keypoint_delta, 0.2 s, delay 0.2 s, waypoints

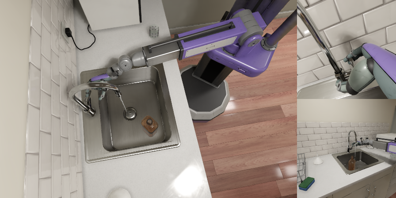R -280 870 310, -26 50 -83, -96 -7 26, 53, tips 15 15 122, 23 81 123, 7 84 123, -9 31 79, -18 32 70. Camera 1911, -1 95 32, 100 1 0

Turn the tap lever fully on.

R518513503492497500501494498t500500500i501499500m500496499r500500500l500500500
